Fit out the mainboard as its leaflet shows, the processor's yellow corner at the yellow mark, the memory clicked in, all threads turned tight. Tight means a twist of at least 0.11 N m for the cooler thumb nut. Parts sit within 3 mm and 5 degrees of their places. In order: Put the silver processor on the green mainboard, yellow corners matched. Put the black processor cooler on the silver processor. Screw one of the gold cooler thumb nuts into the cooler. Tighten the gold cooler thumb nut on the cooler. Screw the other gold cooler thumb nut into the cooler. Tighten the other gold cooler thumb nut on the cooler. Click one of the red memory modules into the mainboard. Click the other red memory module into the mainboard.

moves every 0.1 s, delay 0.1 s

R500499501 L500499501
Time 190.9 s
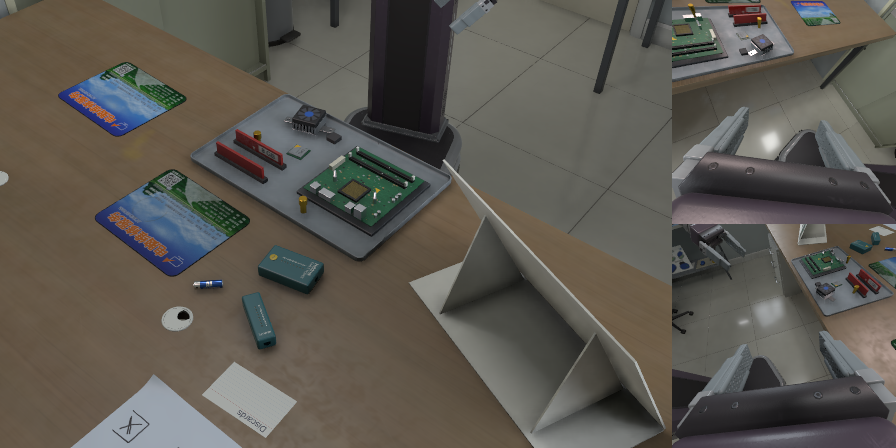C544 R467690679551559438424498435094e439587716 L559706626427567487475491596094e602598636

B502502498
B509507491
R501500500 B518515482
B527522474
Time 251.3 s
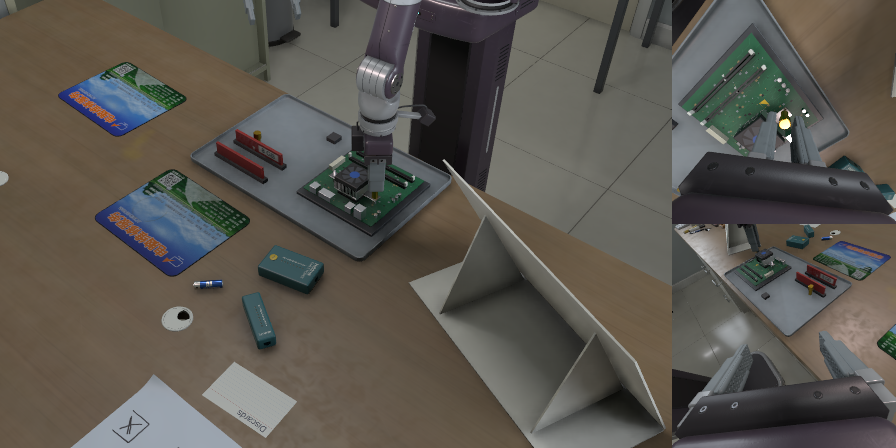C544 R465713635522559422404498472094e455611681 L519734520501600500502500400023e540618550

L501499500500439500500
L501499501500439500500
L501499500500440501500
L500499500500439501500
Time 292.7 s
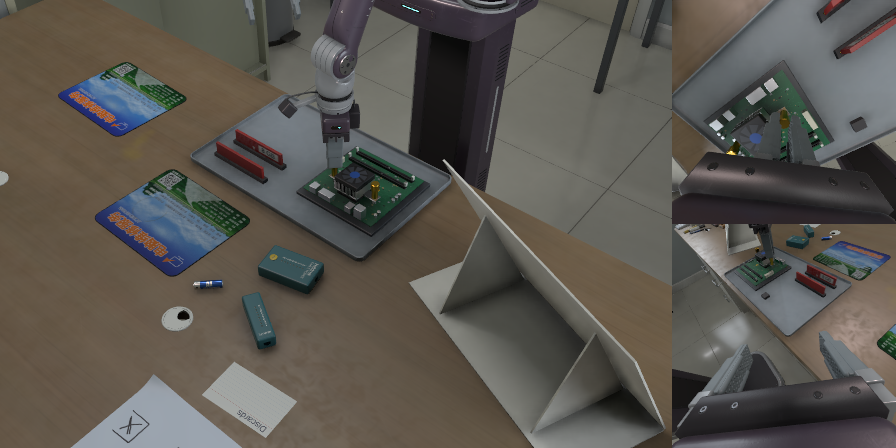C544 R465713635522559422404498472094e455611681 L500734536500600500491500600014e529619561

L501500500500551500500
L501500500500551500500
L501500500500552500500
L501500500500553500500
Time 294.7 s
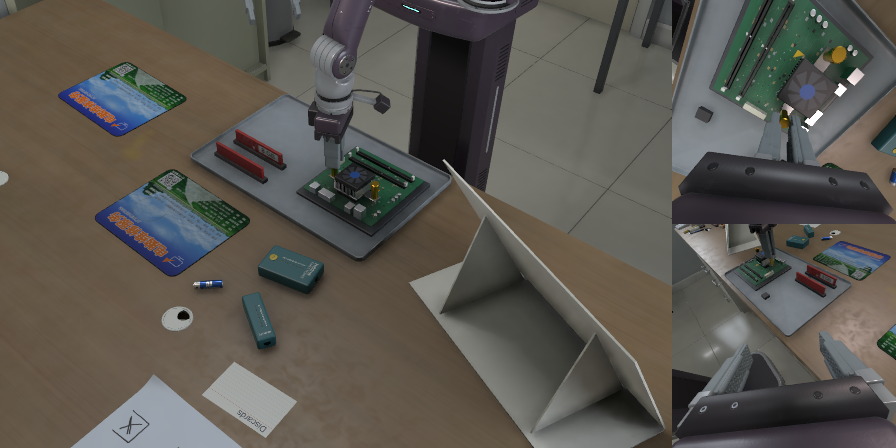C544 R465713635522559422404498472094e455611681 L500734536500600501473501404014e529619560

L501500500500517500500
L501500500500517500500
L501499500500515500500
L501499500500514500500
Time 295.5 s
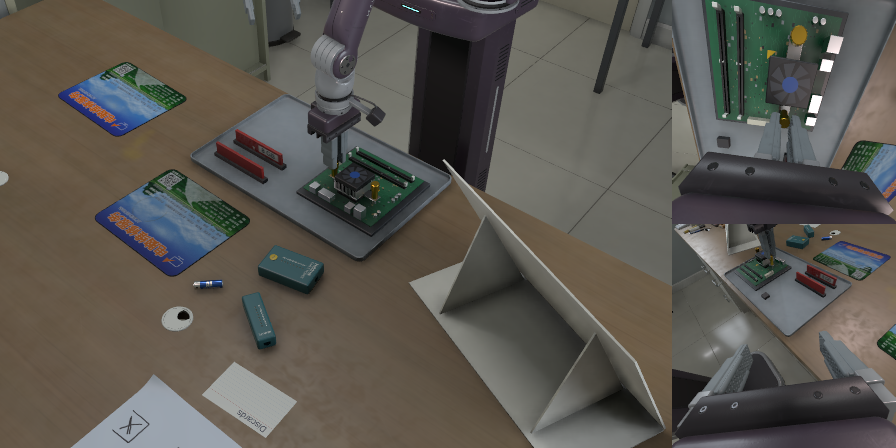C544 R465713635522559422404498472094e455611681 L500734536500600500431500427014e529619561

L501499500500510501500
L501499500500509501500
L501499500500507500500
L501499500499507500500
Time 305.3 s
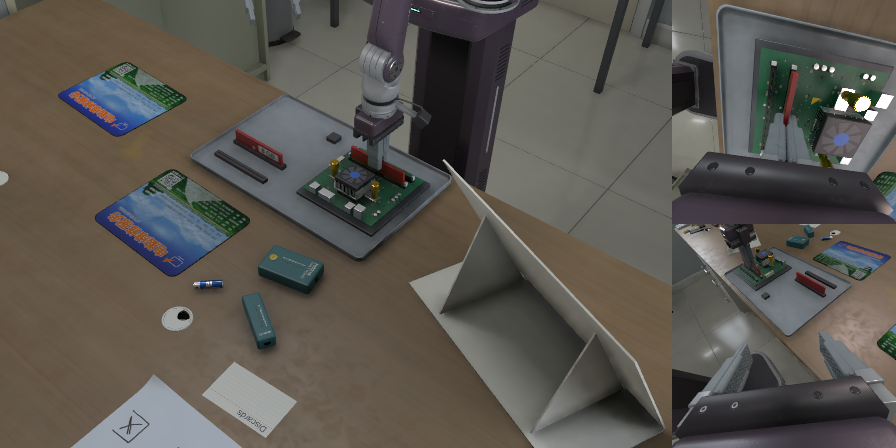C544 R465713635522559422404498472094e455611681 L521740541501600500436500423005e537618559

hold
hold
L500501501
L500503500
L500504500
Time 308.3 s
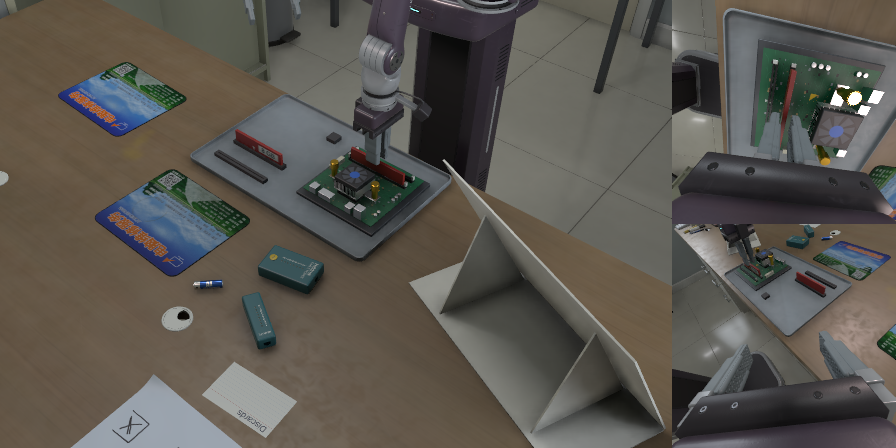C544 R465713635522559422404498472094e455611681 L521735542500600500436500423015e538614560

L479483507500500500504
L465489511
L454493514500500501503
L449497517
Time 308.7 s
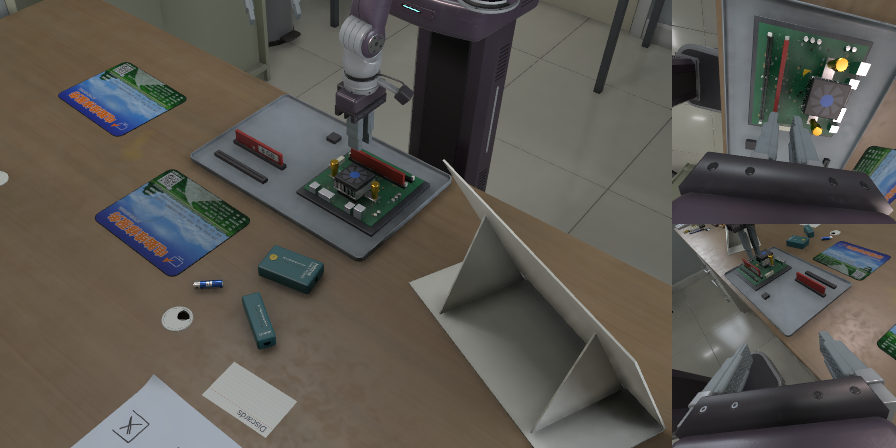C544 R465713635522559422404498472094e455611681 L510729545500600499436500423022e536610565

L448498517501500501503
L448499517
L448499517500500501504
L448500517
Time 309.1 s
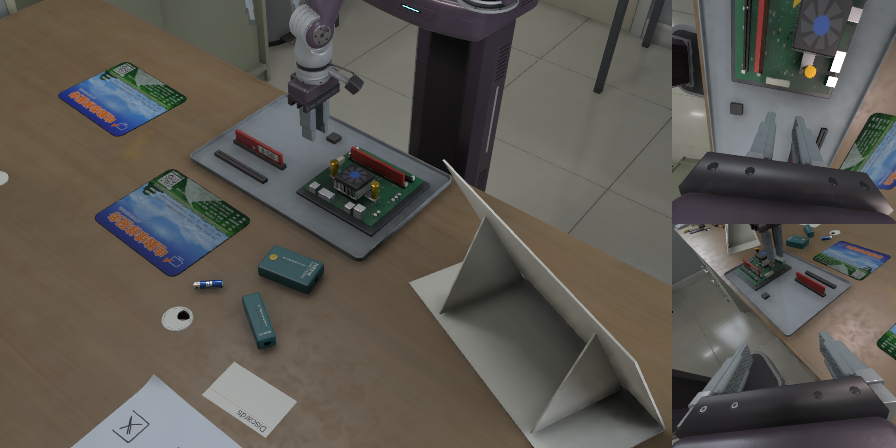C544 R465713635522559422404498472094e455611681 L490728551500600500436500423025e525614571

L448501517
L451507516501499501500
L456514514
L470520509
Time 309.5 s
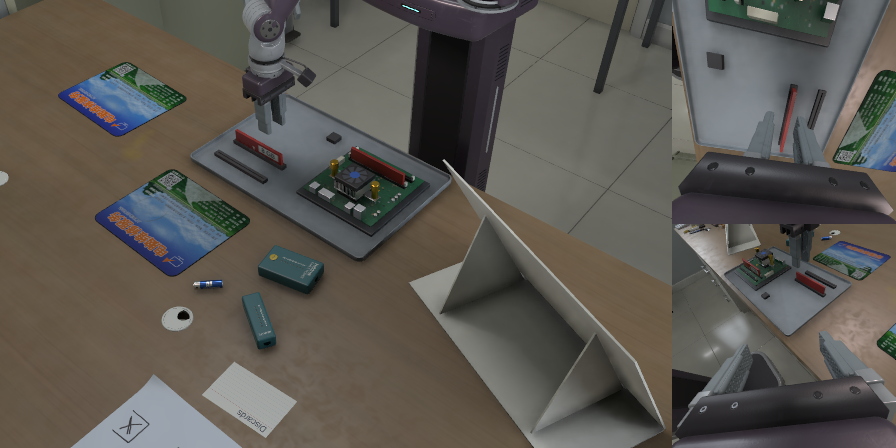C544 R465713635521559422404498472094e456610681 L466730559501600500436500423029e514623577

L487521504500500501503
L498514501
hold
L501500500
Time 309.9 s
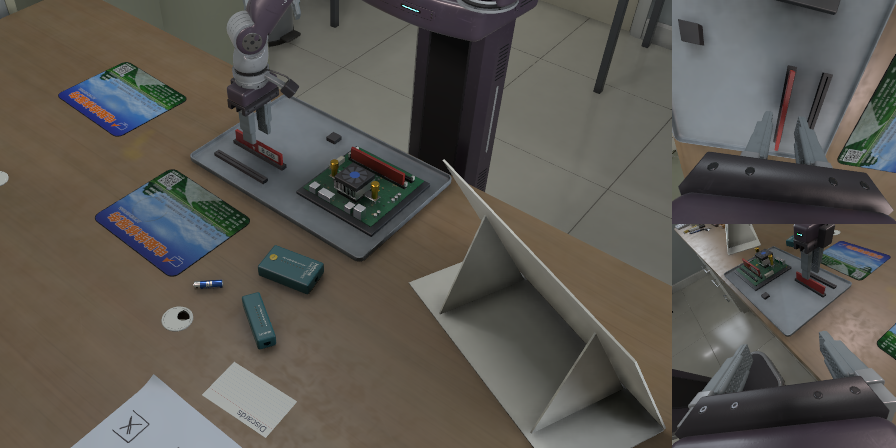C544 R465713635522559422404498472094e456610681 L460737561501600500436500423032e508633578

hold
hold
hold
L502505500500501500484
L502511501
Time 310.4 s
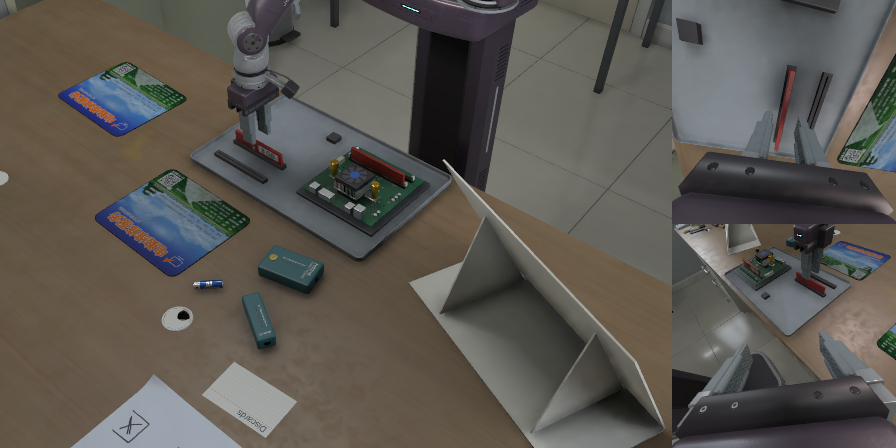C544 R465713635522559422404498472094e456611681 L460737561500600500436500423032e508633578

L502514501500501500500
L501513501
L501509500
L502506500
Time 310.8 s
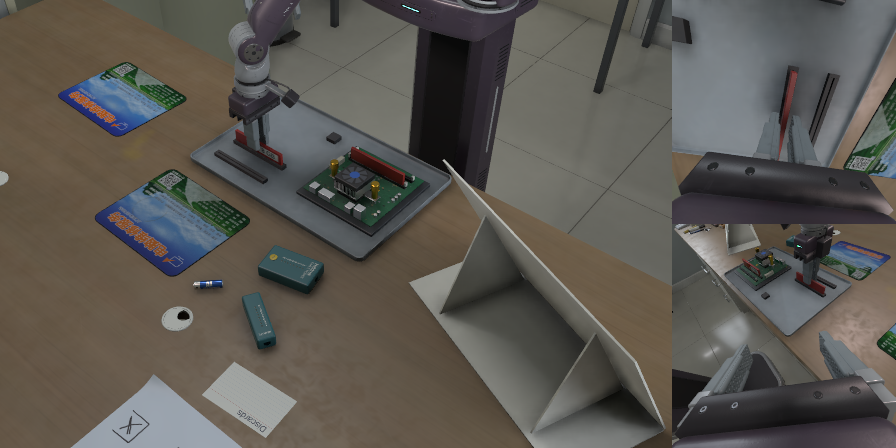C544 R465713635522559422404498472094e456610681 L460743561500600500435500424016e507637577

L501503500500500501500
L501502500
hold
hold
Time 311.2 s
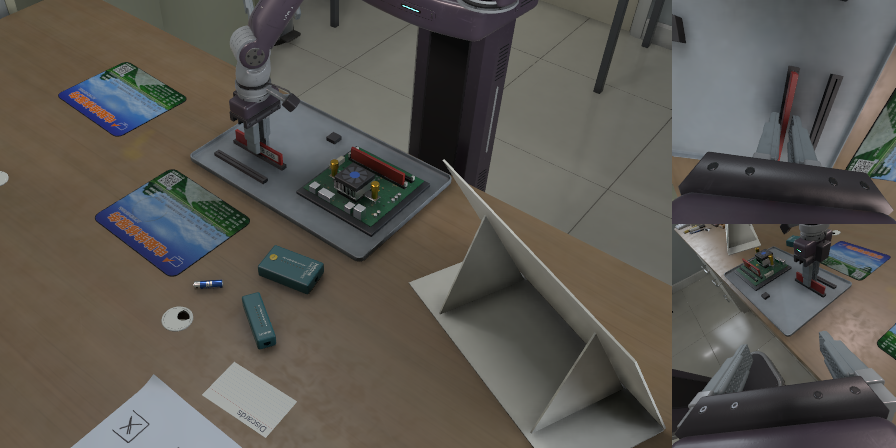C544 R465713635522559422404498472094e456610681 L460745561500600500435500424016e507638577

L501499500500500500484
hold
hold
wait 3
L501490500
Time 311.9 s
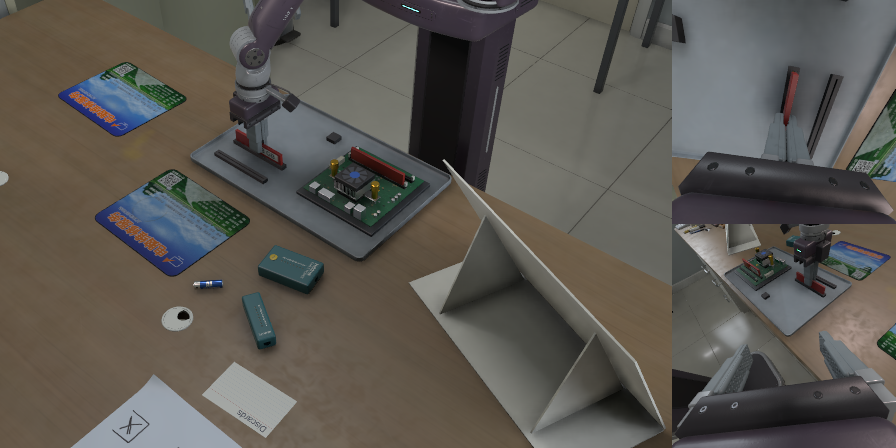C544 R465713635522559422404498472094e456611681 L460745561500600500435500424005e507638577

L501482500
L501474500
L503471500500499500500
L508470499500490500500
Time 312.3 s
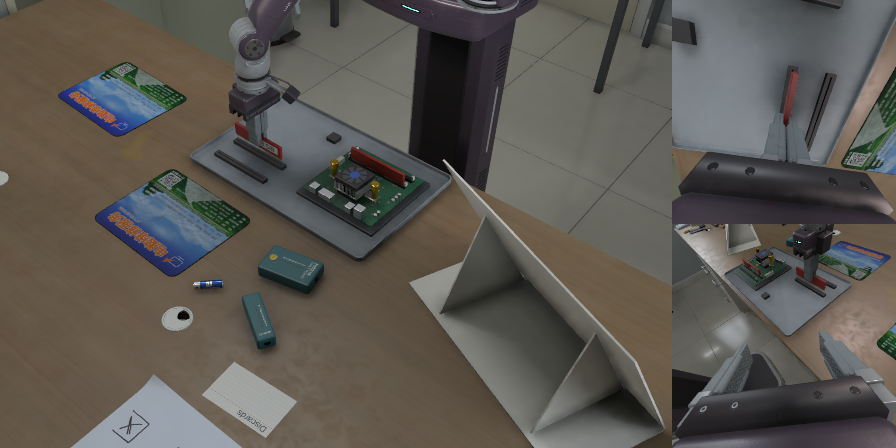C544 R465713635522559422404498472094e456611681 L460739561499600500435500424005e508633578

L514473497500480500500
L521476495501471500500
L528480493501464499500
L531488493501460499500
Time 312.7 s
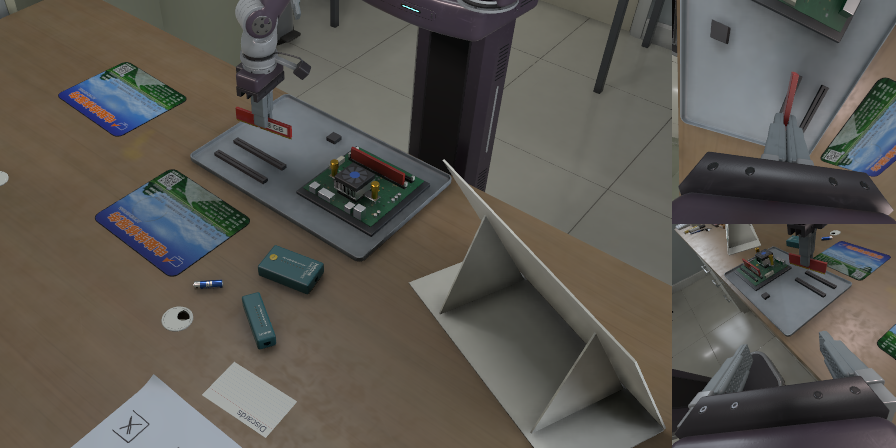C544 R465713635522559422404498472094e455611681 L465727560499600500457499410005e513622578

L532494493500459499500
L533497493500459500500
L532498493500460500500
L532499493501459500500
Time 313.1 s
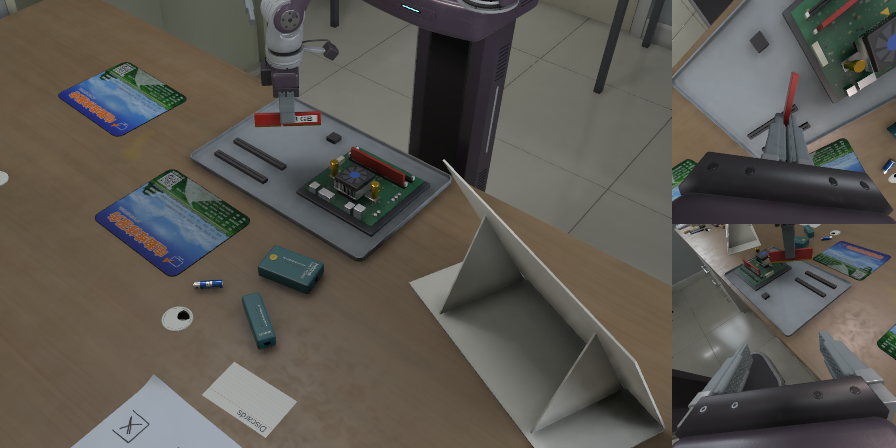C544 R465713635522559422404498472094e455611681 L478724557499600500514500401005e521615576

L532500493501460499500
L532500493500460499500
L532499493500460500500
L532499493500460500500
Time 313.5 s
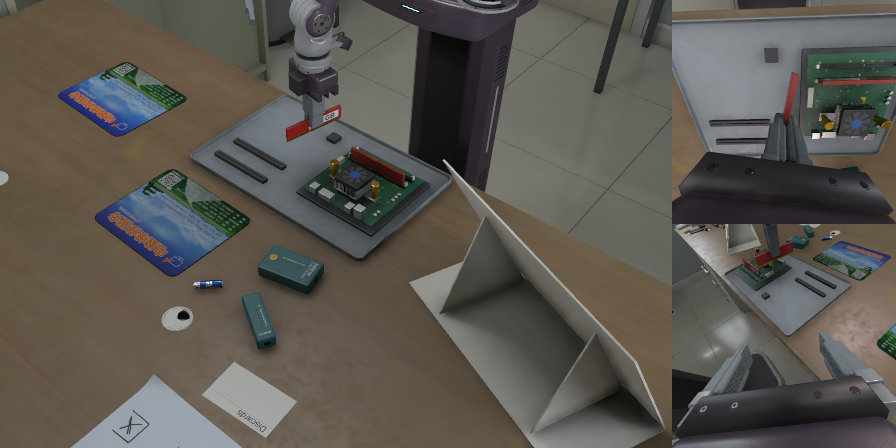C544 R465713635522559422404498472094e455611681 L491724554499600500567500426005e527610574

L532499493500460500500
L531499493500460499500
L532499493500460500500
L532499493500460500500
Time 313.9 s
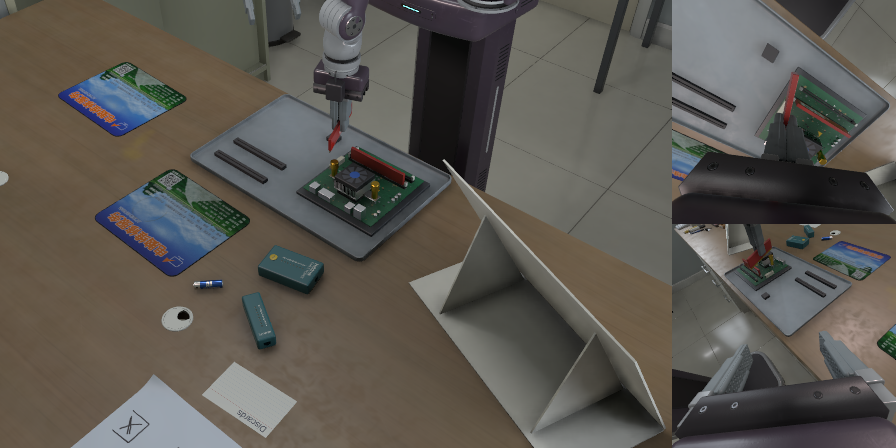C544 R465713635522559422404498472094e455611681 L504724551499600500597501477005e534607571

L532499493500460500500
L531501493500460499500
L530505494500461499500
L524516495500463500500
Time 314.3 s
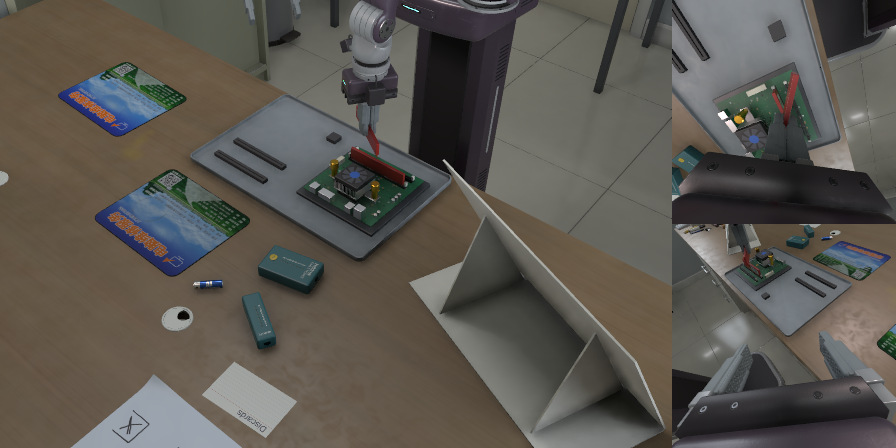C544 R465713635522559422404498472094e455611681 L517725548499600500594501535005e540605568

L518528497500466500500
L510529498500477500500
L504522499500488500500
L501512500499495500500
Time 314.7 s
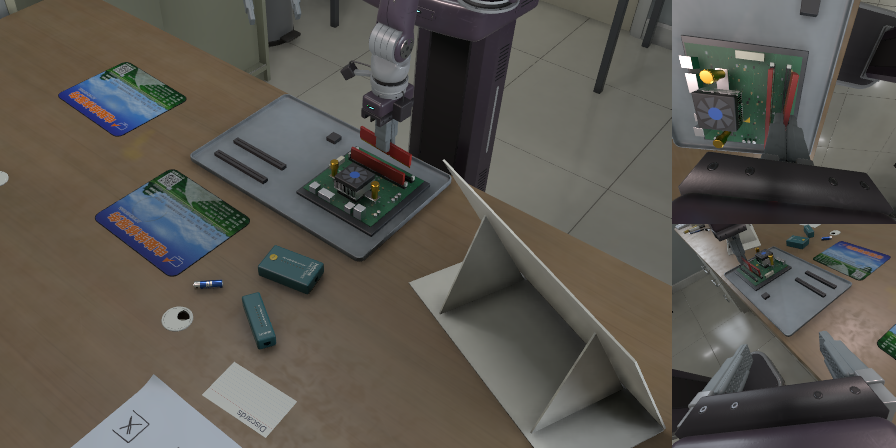C544 R465713635522559422404498472094e455611681 L525734546500600500567500574005e541611562

hold
hold
hold
L500502500
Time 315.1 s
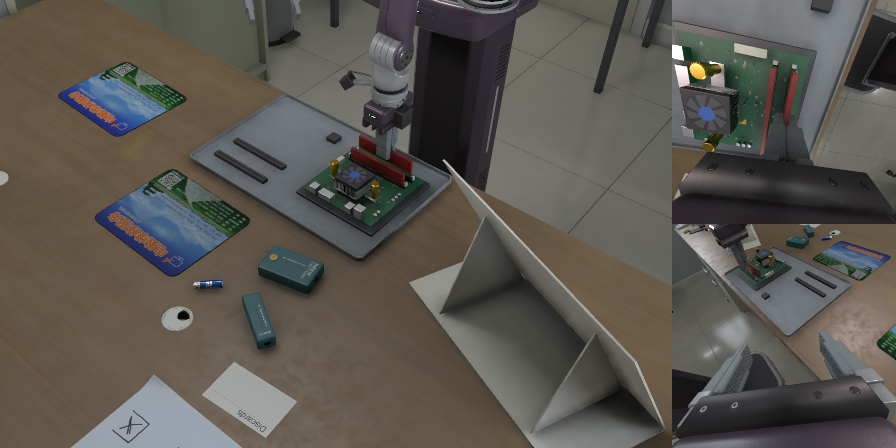C544 R465713635522559422404498472094e455611681 L525737546500600499564501577005e540613561

L500505500
L500507501
L501506501
L501504500
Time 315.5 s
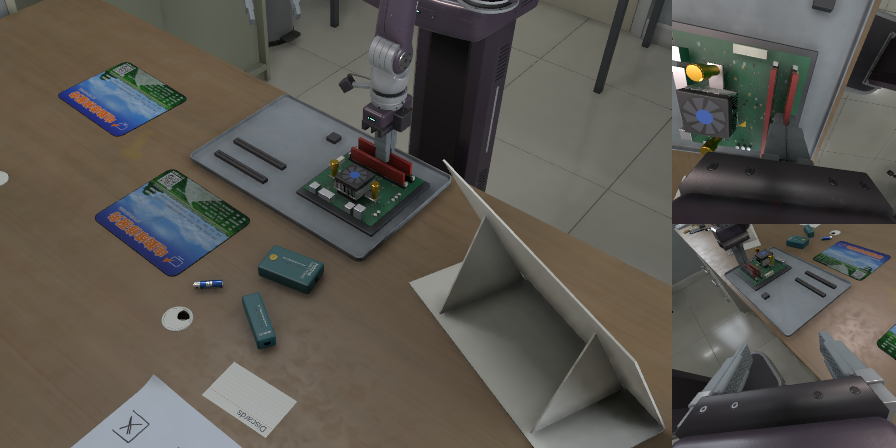C544 R465713635522559422404498472094e455611681 L525739546500600500564500577005e539615561

L501502500
hold
hold
L501500500
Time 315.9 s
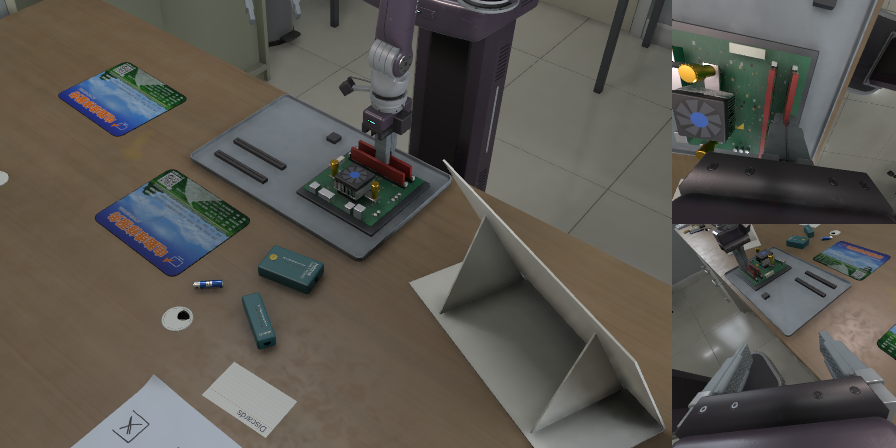C544 R465713635522559422404498472094e455611681 L525741546500600499564500577005e538616560

hold
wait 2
L501501500
L501503500
L501504500
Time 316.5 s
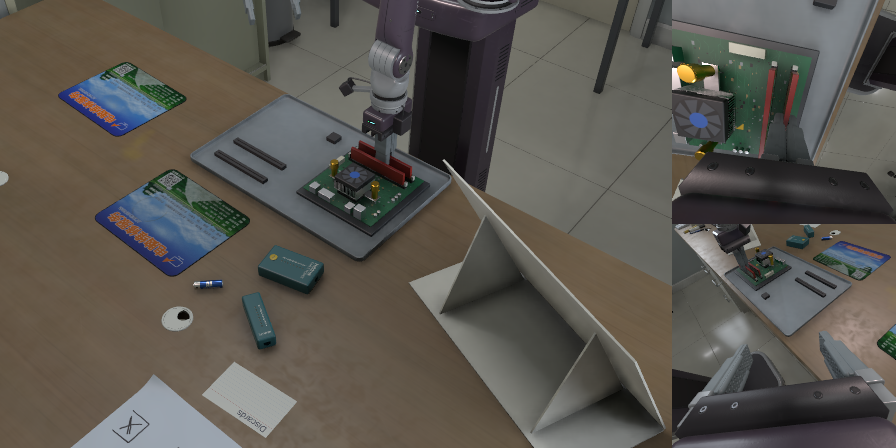C544 R465713635522559422404498472094e455611681 L525741546500600500564500577005e538617560

L501505500
L501506500
L501507500
hold
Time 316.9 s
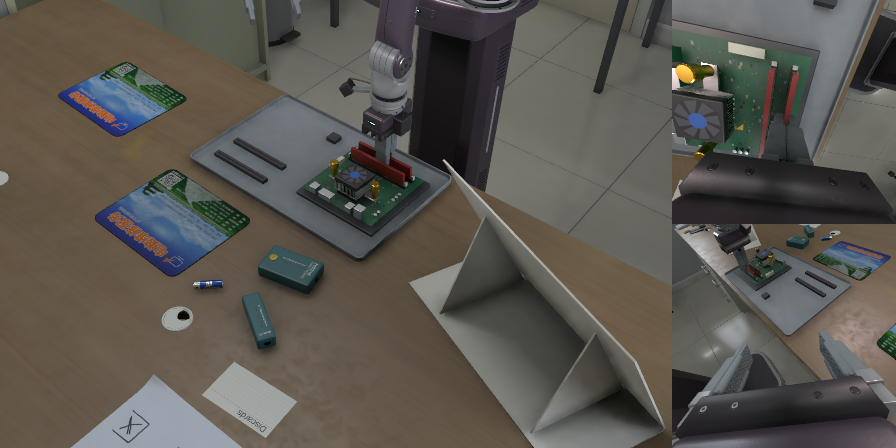C544 R465713636522559422404498472094e455611681 L525742546500600500564500577005e538617559

hold
L501503500
L501500500
L501498500
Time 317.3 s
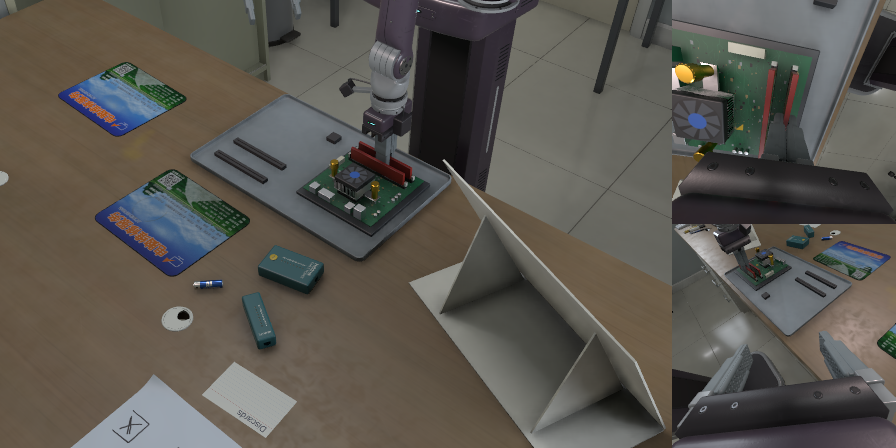C544 R465713635522559422404498472094e455611681 L525742546500600500564500577005e538617559

L500497500
hold
hold
L501499501
hold
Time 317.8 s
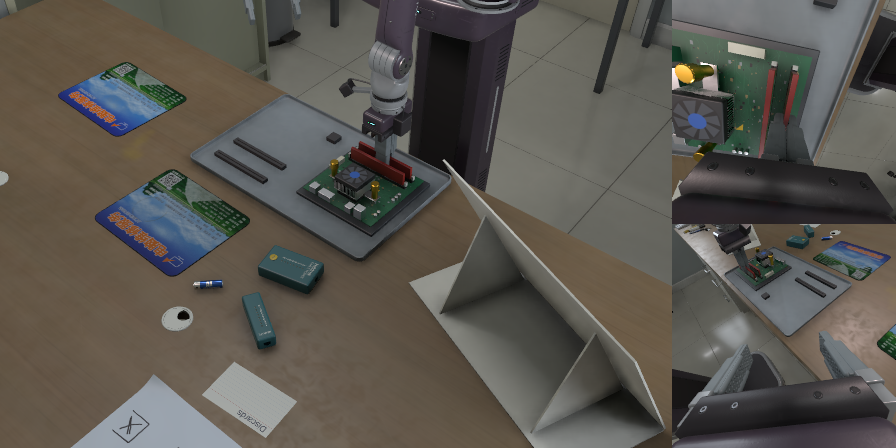C544 R465713635522559422404498472094e456610681 L525741546500600500564500577005e538617560

hold
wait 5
L501499500500500500510
hold
hold
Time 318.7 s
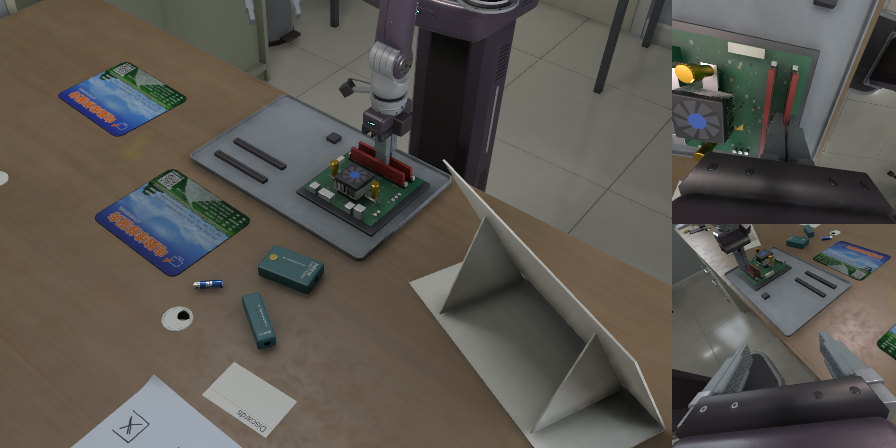C544 R465713635522559422404498472094e455611681 L525741546500600500564500577015e538617560

hold
L501498500
L500492501
L500484501
L501479500
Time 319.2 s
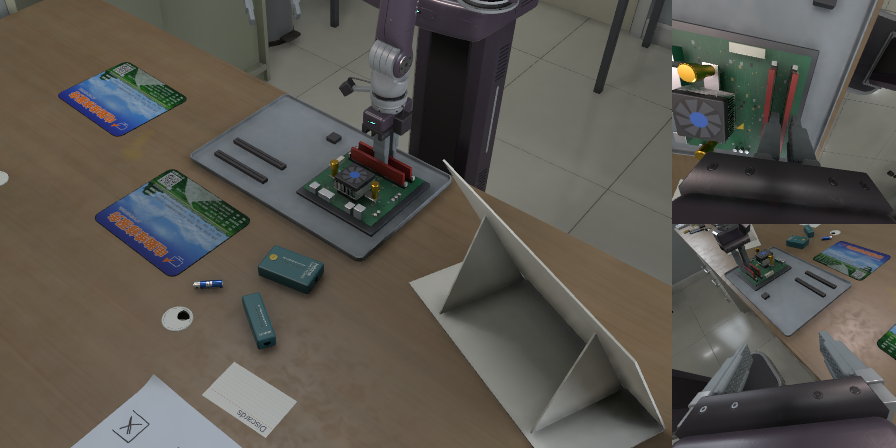C544 R465713635522559422404498472094e455611681 L525740546500600500564500577015e539616560

L502479500501500500500
L502483501503499501500
L501486501506498502500
L500485502509497503500
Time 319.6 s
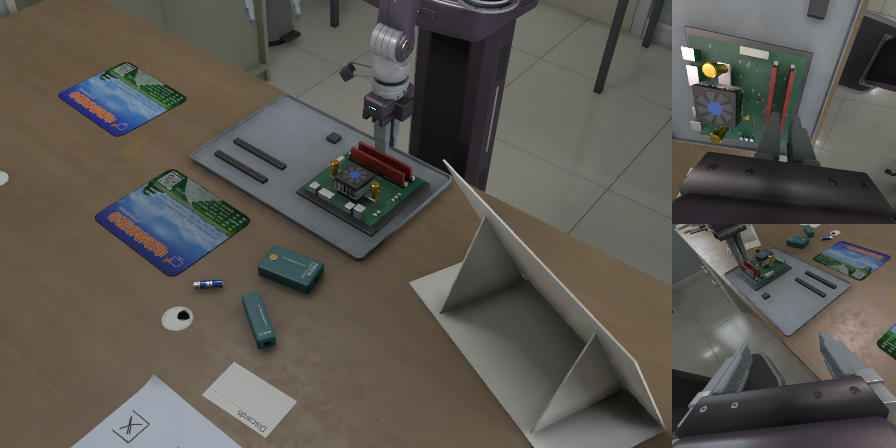C544 R465713635522559422404498472094e455611681 L525732546499600501564500577015e542609563

L499482502510497505500
L499481503509497509500
L498481503508496511500
L498481502506496513500
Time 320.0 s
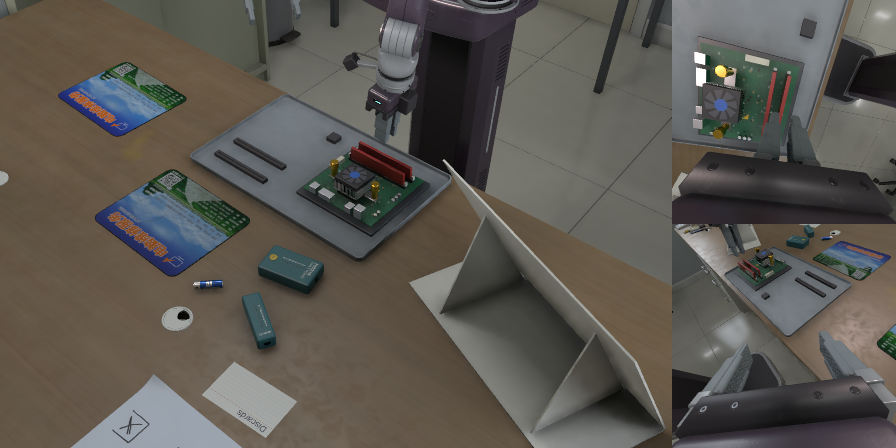C544 R465713635522559422404498472094e455611681 L524725547491599514561495579015e548606563

L497480501504496515500
L497480500501496517500
L497481499498495518510
L497481498494494518500
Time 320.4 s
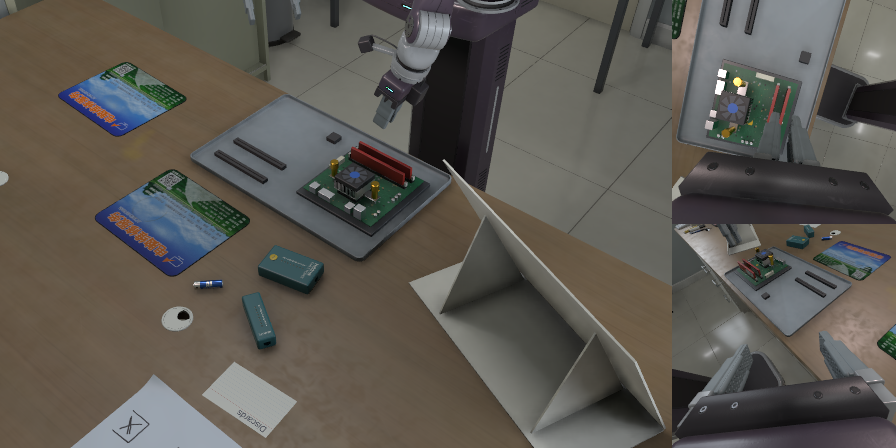C544 R465713635522559422404498472094e455611681 L523717547469593518556503583015e557602566

L497482498491494516524
L498487498492495511500e513497518
L499492498494497507500e506498509
hold
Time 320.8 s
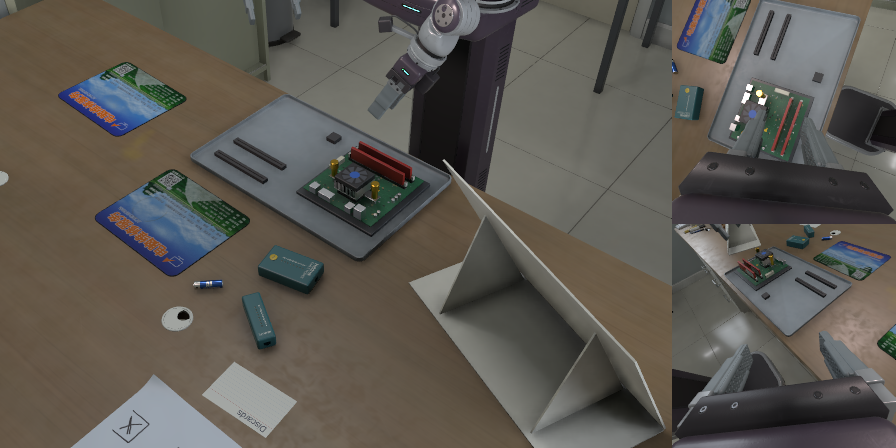C544 R465713635522559422404498472094e455611681 L521710546448585505546524585049e565601575

hold
L500499500
hold
hold
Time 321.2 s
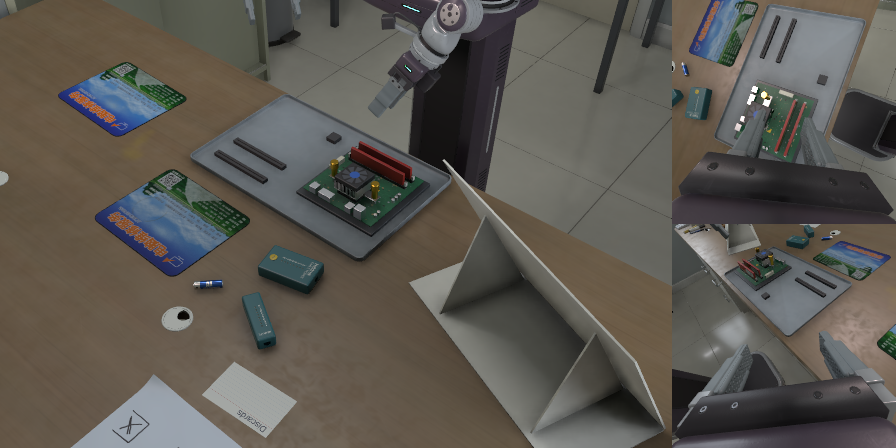C544 R465713635522559422404498472094e455611681 L521709546445584502545527585049e566600576

hold
hold
hold
hold
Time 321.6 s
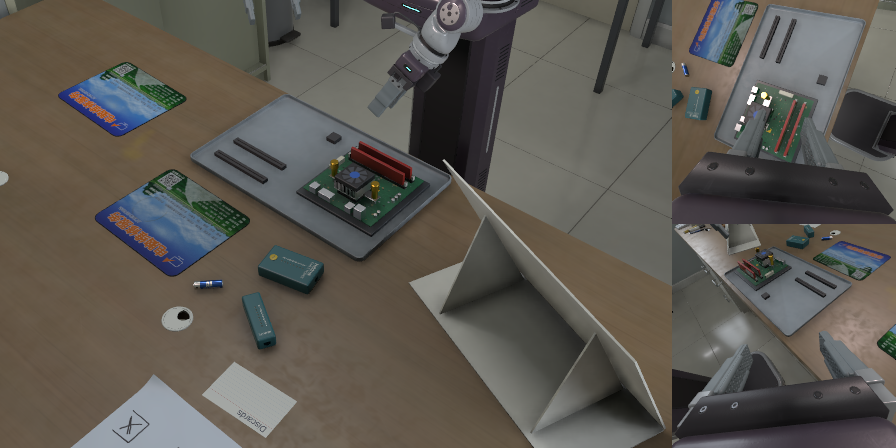C544 R465713635522559422404498472094e455611681 L521709546446584502545527585049e566600576

hold
hold
hold
hold
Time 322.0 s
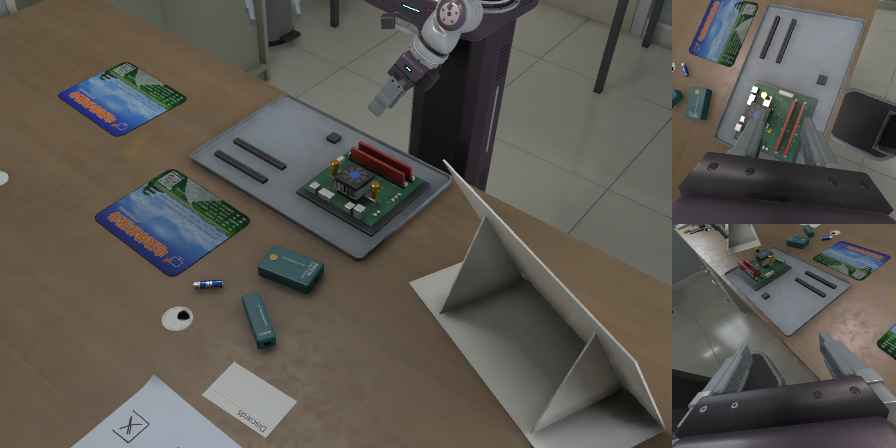C544 R465713635522559422404498472094e455611681 L521709546446584502545527585049e566600576

done
